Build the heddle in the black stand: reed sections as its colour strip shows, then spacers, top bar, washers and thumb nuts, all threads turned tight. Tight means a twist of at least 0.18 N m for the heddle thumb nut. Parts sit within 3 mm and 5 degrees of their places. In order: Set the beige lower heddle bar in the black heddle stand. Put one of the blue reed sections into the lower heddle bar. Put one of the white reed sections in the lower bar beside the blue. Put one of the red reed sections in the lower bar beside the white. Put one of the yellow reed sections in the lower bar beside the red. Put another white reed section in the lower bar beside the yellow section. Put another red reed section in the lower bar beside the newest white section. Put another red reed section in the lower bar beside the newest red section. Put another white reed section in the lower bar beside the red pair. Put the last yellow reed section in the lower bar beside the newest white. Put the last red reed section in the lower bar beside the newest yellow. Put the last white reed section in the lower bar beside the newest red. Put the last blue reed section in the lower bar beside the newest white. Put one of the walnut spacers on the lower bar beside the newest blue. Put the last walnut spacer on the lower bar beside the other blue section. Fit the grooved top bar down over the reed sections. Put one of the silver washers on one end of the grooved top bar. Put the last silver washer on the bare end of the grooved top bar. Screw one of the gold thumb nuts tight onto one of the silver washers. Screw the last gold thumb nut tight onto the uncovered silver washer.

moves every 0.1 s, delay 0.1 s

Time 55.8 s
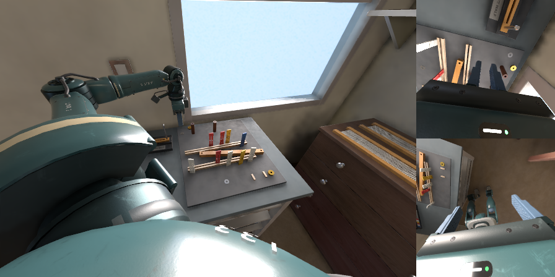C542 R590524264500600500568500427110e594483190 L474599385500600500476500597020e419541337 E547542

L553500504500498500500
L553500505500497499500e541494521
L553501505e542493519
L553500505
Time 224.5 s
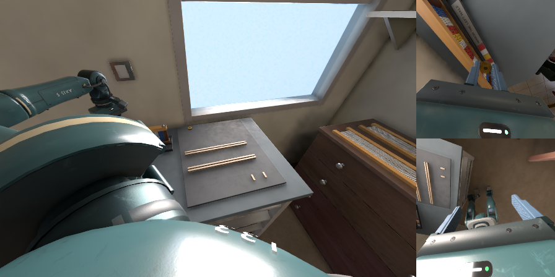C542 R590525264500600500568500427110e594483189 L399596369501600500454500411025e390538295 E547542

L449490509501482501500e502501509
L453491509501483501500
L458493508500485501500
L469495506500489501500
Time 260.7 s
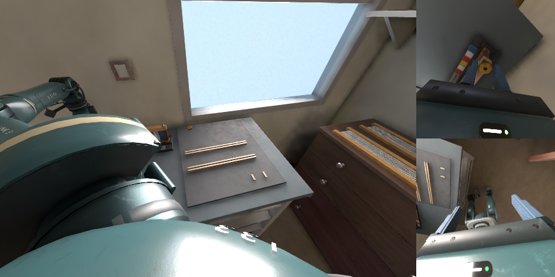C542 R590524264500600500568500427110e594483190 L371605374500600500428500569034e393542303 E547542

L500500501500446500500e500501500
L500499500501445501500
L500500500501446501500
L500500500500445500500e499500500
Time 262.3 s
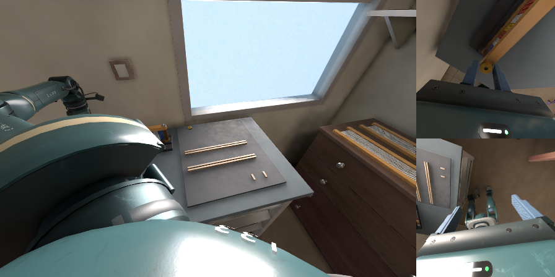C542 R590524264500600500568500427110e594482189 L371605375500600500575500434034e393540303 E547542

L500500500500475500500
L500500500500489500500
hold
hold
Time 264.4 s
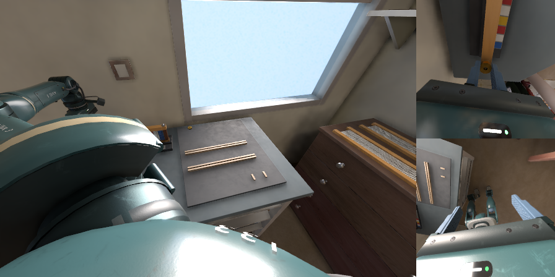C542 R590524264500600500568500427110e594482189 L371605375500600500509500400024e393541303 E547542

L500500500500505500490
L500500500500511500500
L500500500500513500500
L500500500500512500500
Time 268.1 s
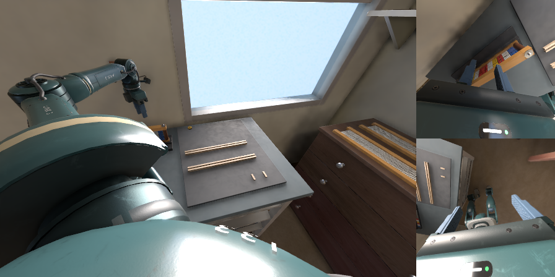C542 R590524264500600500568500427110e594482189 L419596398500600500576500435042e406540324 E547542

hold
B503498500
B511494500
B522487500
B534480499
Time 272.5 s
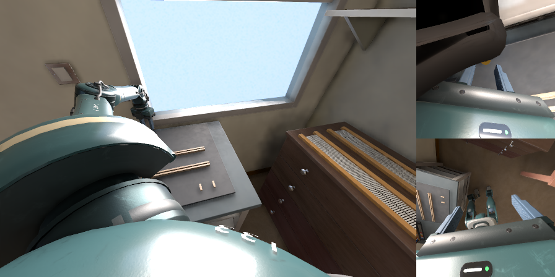C542 R590524264500600500568500427110e594482189 L415626409500600500597500475042e422547338 E547542

L500517500
L500520500
L500518500
L500513500
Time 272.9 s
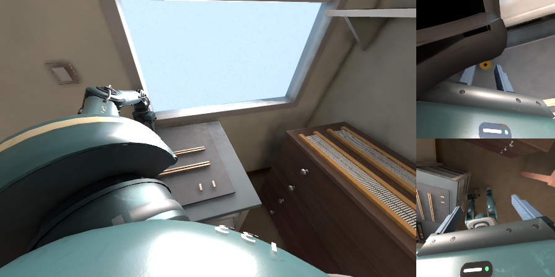C542 R590524264500600500568500427110e594482189 L415633409500600500597500475042e426551340 E547542

L500507500
hold
hold
L500500500500500500460
L500500500500500500460
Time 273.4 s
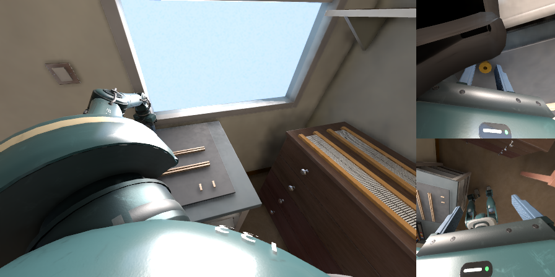C542 R590524264500600500568500427110e594482189 L415635409500600500597500475042e427552341 E547542

L500500500500500500460
hold
hold
hold
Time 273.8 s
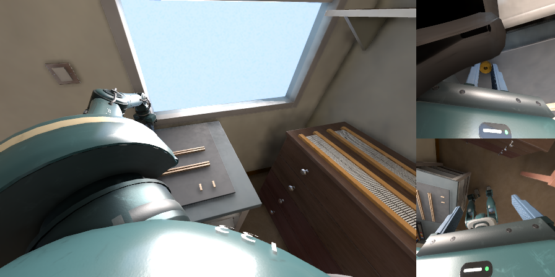C542 R590524264500600500568500427110e594482189 L415635409500600500597500475024e427552341 E547542

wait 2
L499493499
L498485498
L493474492500501500500
L488465484500502500500
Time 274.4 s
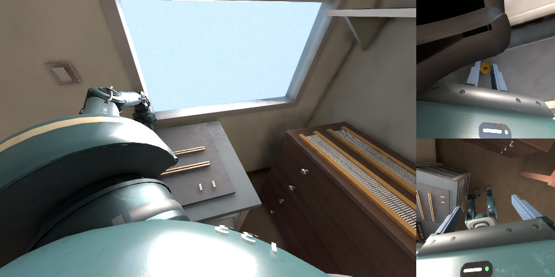C542 R590524264500600500568500427110e594482189 L414631409500600500597500475024e422548338 E547542

L481461476500504499500
L476462470500505499500
L474464468500505500500e464484461
L474464467499506500500e470488463
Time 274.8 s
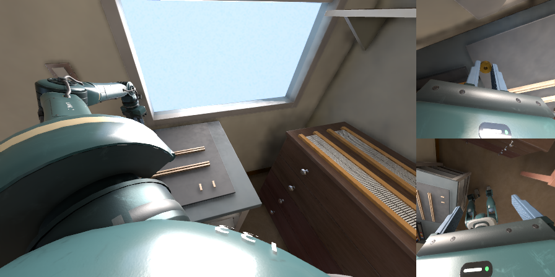C542 R590524264500600500568500427110e594483189 L405615398500600501595500469024e405538323 E547542

L473464467499506500500e475488464
L473464468499505500500e480486465
L476466470500505499500e483490468
L478469473500506500500
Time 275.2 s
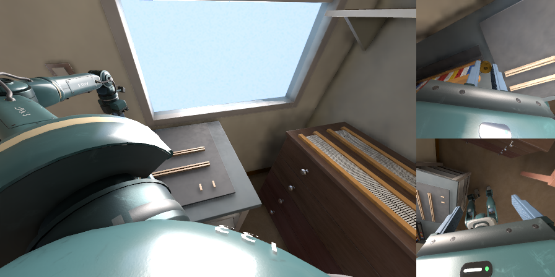C542 R590523264500600500568500427110e594482190 L394599384500600500592500461024e395533308 E547542

L484478481
L490487488499501500500
L496494495
hold
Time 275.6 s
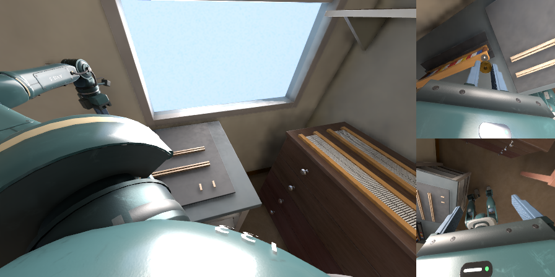C542 R590524264500600500568500427110e594482189 L388591377500600500590500457024e393531302 E547542

L500500500
hold
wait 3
L500505500
L500511501
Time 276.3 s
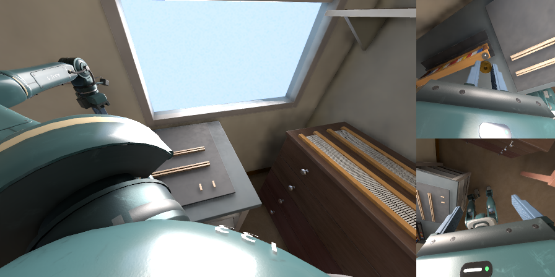C542 R590524264500600500568500427110e594482189 L388591377500600500590500457024e393531302 E547542

L500518501
L499522501500501500500
L499520501
L499514500
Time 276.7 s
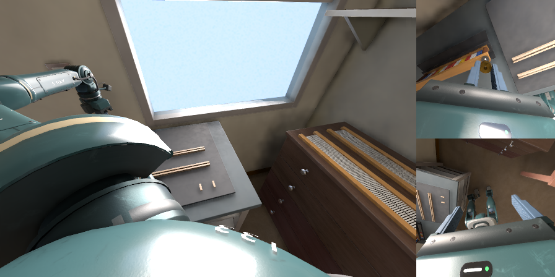C542 R590524264500600500568500427110e594482189 L388599377500600500590500456024e393533303 E547542

L500507500
hold
hold
hold
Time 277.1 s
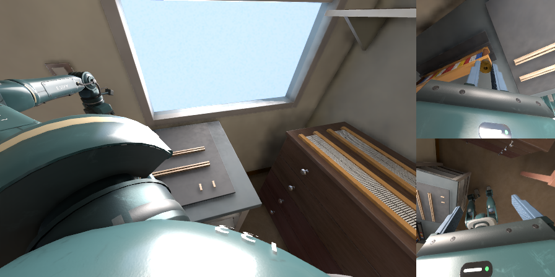C542 R590524264500600500568500427110e594482189 L388601377500600500590500456024e393533303 E547542

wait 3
L500501500
L500503500
L500504500
L500505500
L500505500
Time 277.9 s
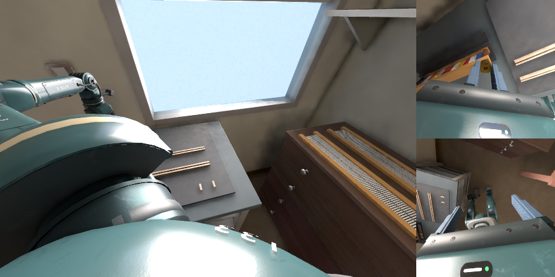C542 R590524264500600500568500427110e594482189 L387603377500600500590500456024e394533304 E547542

L500500500
hold
hold
hold
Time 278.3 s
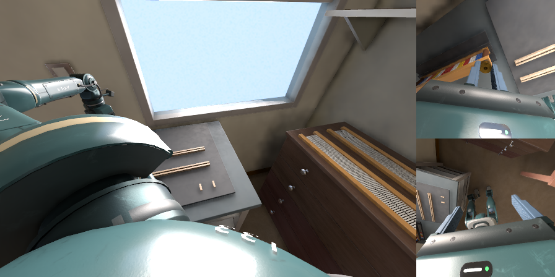C542 R590524264500600500568500427110e594482189 L387603377500600500590500456024e394533304 E547542

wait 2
L500500500500502500500
L500500500500514500500
L500500500500529500500
L500500500500543500500
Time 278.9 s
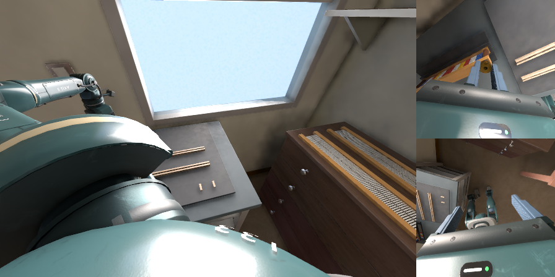C542 R590524264500600500568500427110e594482189 L387603377500600500583500444024e394533303 E547542

L500500500499551500500e499506498
L500500500499556500500
L500500500499557500500
L500500500499557500500e500504500
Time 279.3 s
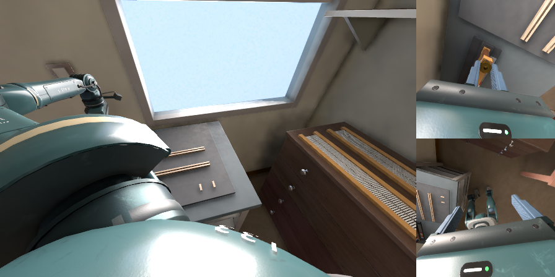C542 R590524264500600500568500427110e594483189 L388603377500600500522500402024e393535303 E547542

L500500500499557500500
L500500500499557500500
L500500499499557500500e500501500
L500500499499557501500
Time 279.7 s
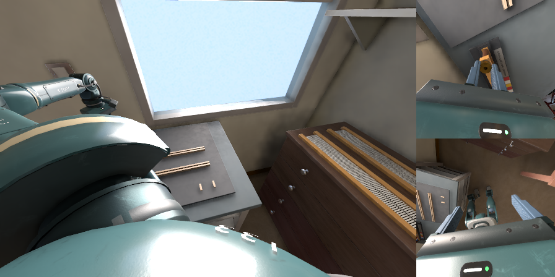C542 R590523264500600500568500427110e594483189 L388603377501600500442501418024e393536303 E547542

L500500499499556501500e499505498
L500500500499557501500
L500500500499556501500
L500500500499556501500
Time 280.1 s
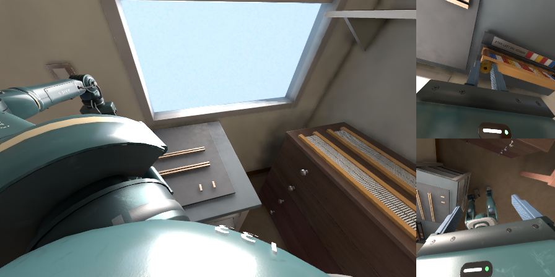C542 R590524264500600500568500427110e594483189 L388604377501600500401501488024e393538303 E547542

L500500501499557500500e501502500
L500501501500558500500
L500501500500557500500e499505498
L500501500500557500500
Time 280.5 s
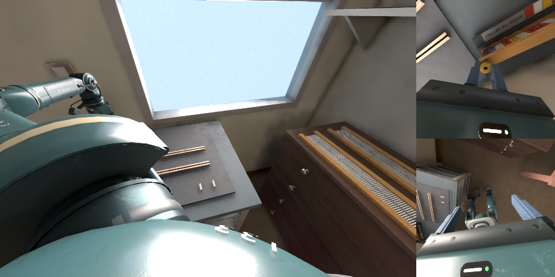C542 R590523264499600500568500427110e593482190 L387602377500600500424500566024e393537303 E547542

L500501500499556500500
L500501500499556500500e500502500
L501501500499557500500
L501501500499557500500e500503501
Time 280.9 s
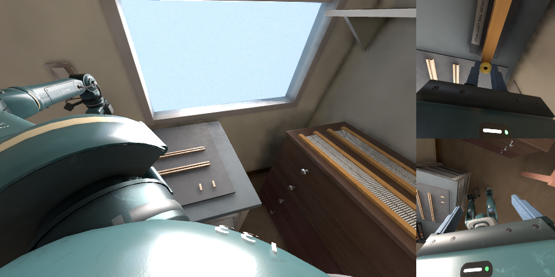C542 R590524264500600500568500427110e594482189 L387603377500600501498499600024e393538302 E547542

L500501500499556500500
L500501500498557500500e501502501
L500501500498556500500
L500501500499548500500
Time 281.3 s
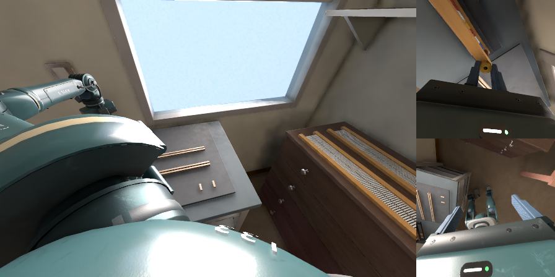C542 R590523264500600500568500427110e593482190 L387602377500600501572499569024e393539302 E547542

L500501499499539500510e500502501
L500501499499522501500
hold
L500500500500501500500
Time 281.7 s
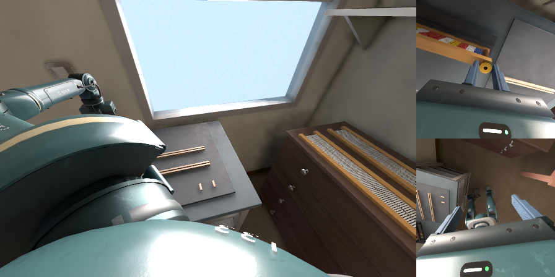C542 R590523264500600500568500427110e593482190 L387603377500600500595500530034e393539302 E547542

L500499500500498500500
L500500500500488500500
L500500501500476500500
L500500500500462500500e500499500
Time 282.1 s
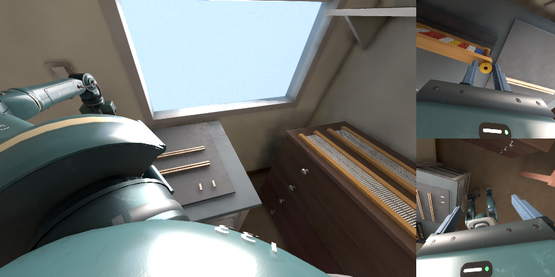C542 R590523264500600500568500427110e593482190 L387603377500600500591500541034e393539303 E547542

L500500500500451500500
L500500500500446500500e500501500
L500500500501444501500
L500500500501444501500
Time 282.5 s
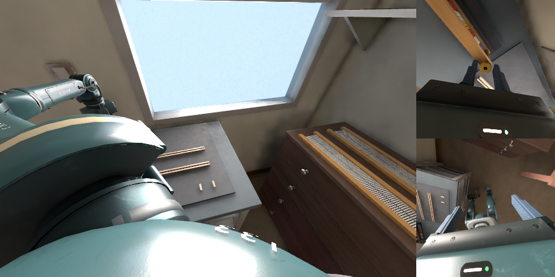C542 R590524264500600500568500427110e594483189 L387603377500600500542500591034e393539303 E547542

L500500500500444500500e500500499
L500500500500445500500
L500500500500444500500
L500500500501444500500
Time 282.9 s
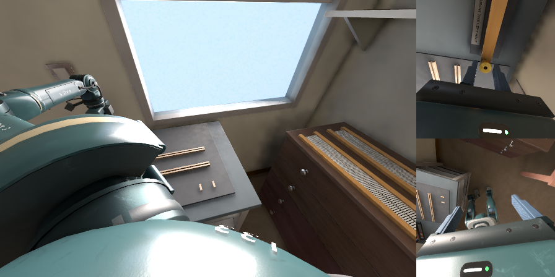C542 R590524264500600500568500427110e594483189 L387604377500600500462500593034e393539303 E547542

L500500501501444501500e500500500
L500500500500445500500
L500500500500444500500
L500500500500444501500e500499499
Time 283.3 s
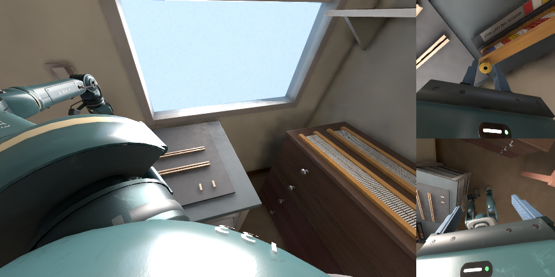C542 R590523264500600500568500427110e594482189 L387603377500600500406500535034e393537303 E547542

L500500500501445501500
L500500500501444500500
L500500499500444500500
L500500500500444500500e501498501
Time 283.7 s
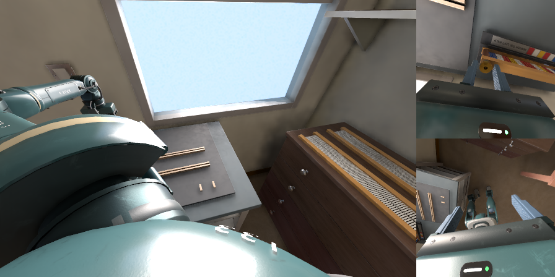C542 R590524264500600500568500427110e594483189 L387604377500600500411500455034e393537303 E547542

L500500501501444500500
L500499500501444500500e500498501
L500499500500444500500
L500500500500444500500e500500501
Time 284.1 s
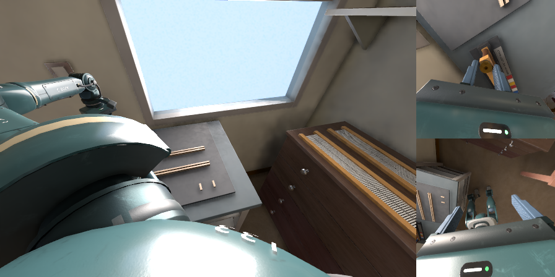C542 R590523264500600500568500427110e593482190 L387603377500600500472501404034e393534303 E547542

L500500500500444501500
L500500500500444500500
L500501500500444500500e501497501
L500500500501444500500
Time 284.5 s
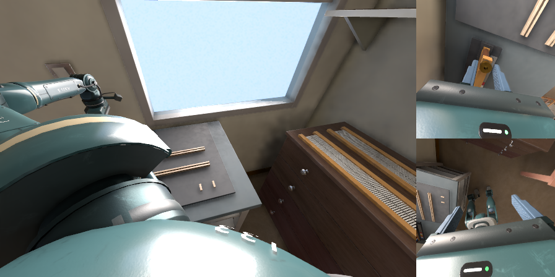C542 R590524264500600500568500427110e594482189 L387603377500600500551500414034e393534304 E547542

L500500500501446500500e500497500
L500500500500456500500
L500500500500468500500
L500500500500482500500
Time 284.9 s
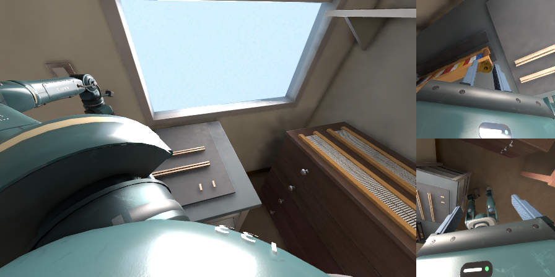C542 R590524264500600500568500427110e594483189 L387604377500600500595500469034e394532304 E547542

hold
hold
hold
L500500500500501500485
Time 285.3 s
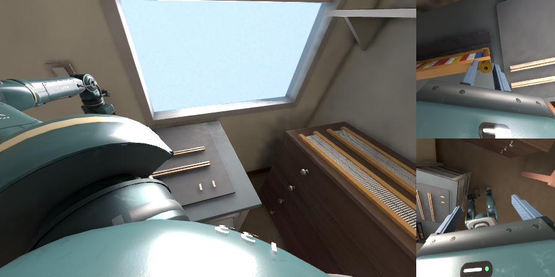C542 R590524264500600500568500427110e594483189 L387603377500600500598500478034e394532304 E547542

hold
L500500500500500500500
hold
L500500500500506500500e499504499
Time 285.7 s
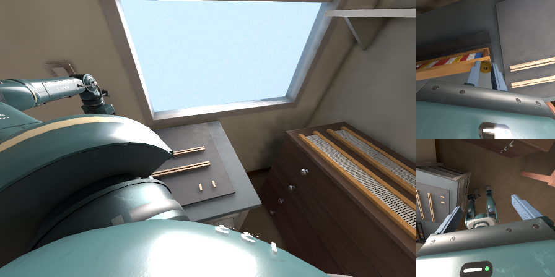C542 R590524264500600500568500427110e594483189 L387603377500600500598500478024e394532304 E547542

L500500500500517500493
L500500500500531500504
L500500500499545500500
L500500500499552500500e500504500
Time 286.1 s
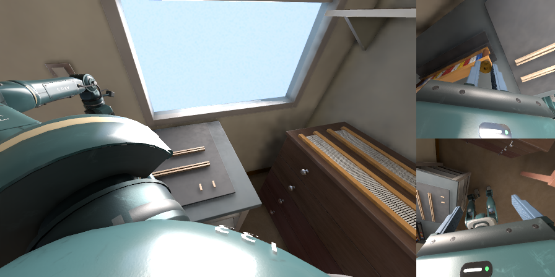C542 R590524264500600500568500427110e594482189 L387603377500600500579500439024e394533304 E547542

L500500500500555500500
L500500500500556500500e499504499
L500500500500556500500
L500500500499556500500e499506499
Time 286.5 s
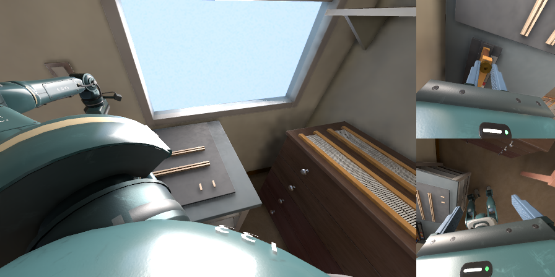C542 R590523264500600500568500427110e593482190 L387603377500600500510500401024e393534303 E547542

L500500500499556500500
L500500500499556500500
L500500500500556500500
L500500500499556500500e500503499
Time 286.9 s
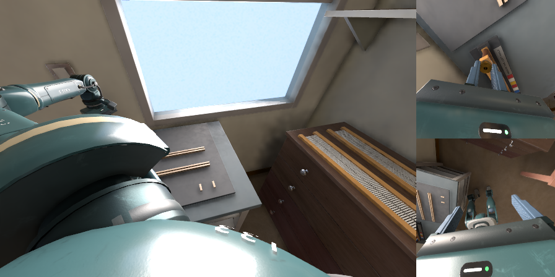C542 R590524264500600500568500427110e594483189 L387604377500600501435500424024e393536303 E547542

L500500500499557500500
L500500499499555500500e499506500
L500500499499556500500
L500500500499556500500
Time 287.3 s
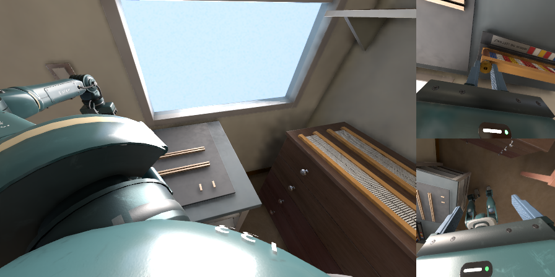C542 R590524264500600500568500427110e594483189 L387604377500600501400501497024e393538303 E547542

L500500500499556500500e501501501
L500500500500556500500
L500500500500556500500e499504498
L500500500500555500500
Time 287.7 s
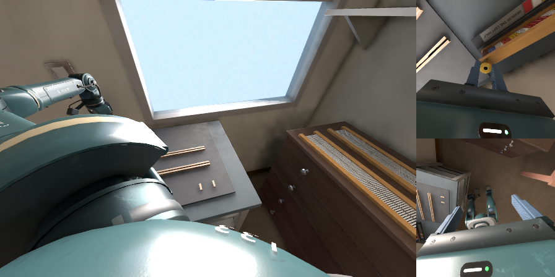C542 R590524264500600500568500427110e594482189 L387604377501600500431500572024e393539302 E547542

L501501500500555500500
L500500500500556500500e500503499
L500501500499556500500
L500501500499555500500
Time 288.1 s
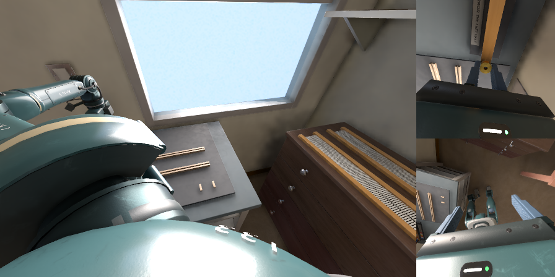C542 R590524264499600500568500427110e594483189 L387603377500600500505500600024e393539303 E547542

L500501500499555500500e500503499
L500501500499556500500
L500501500499556500500
L500501499499549500500
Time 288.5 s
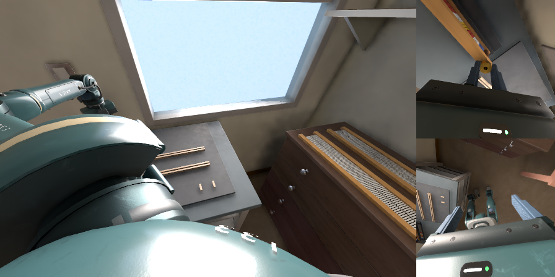C542 R590524264500600500568500427110e594482190 L387604377500600501577500564024e393539303 E547542

L500501499499538500500e500502501
L500500500499524500510
L500500500499511500500
hold
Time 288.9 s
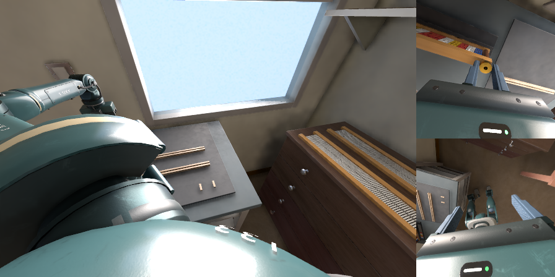C542 R590523264500600500568500427110e594482189 L387603377500600500595500530034e393539302 E547542

hold
L500500500500494500500
L500500500500483500500
L500500500500469500500
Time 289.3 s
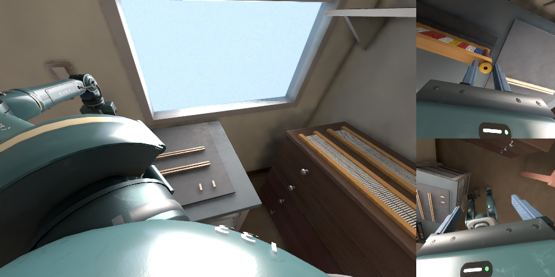C542 R590523264500600500568500427110e594482189 L387603377500600500592500540034e393539303 E547542

L500500500500456501500e500500500
L500500500500448501500
L500500500501446500500e499502499
L500500500501445500500
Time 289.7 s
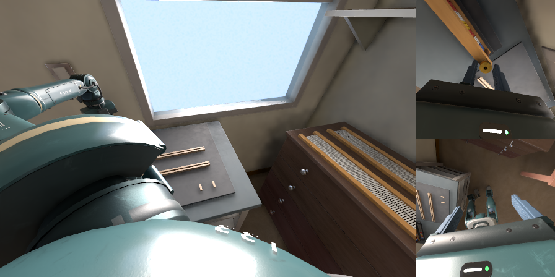C542 R590524264500600500568500427110e594483189 L387604377500600500543500590034e393539303 E547542

L500500500500444500500
L500501500500445500500
L500500500501445501500e499501499
L500500500501445501500
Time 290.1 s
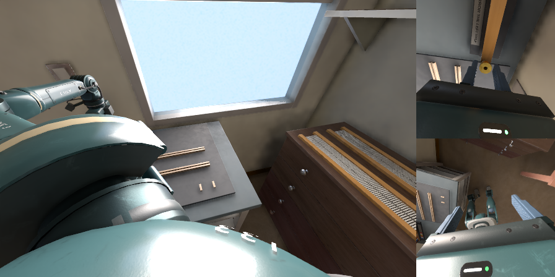C542 R590524264500600500568500427110e594483189 L387604377500600500463500593034e393539303 E547542

L500500500500445500500
L500500500500445500500
L500500500501445500500e500498501
L500500500501445500500
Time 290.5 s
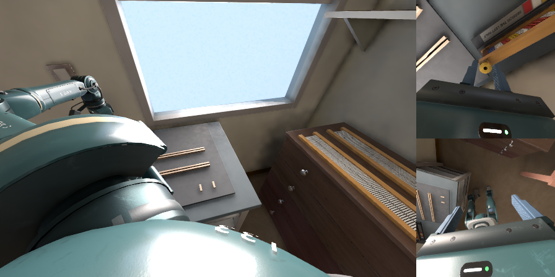C542 R590524264500600500568500427110e594483189 L387604377500600500407500538034e393538303 E547542

L500499500500444500500e500502500
L500499500500445500500
L500501500500444501500
L500500500500444501500e501497501
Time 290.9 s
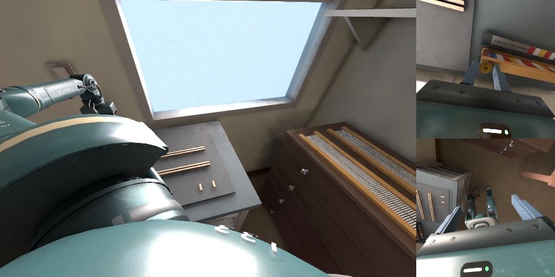C542 R590524264500600500568500427110e594482189 L387604377500600500410500457034e393536303 E547542

L501500500501445500500
L500500500501445500500
L500499500500446500500e500498500
L500500500500444500500
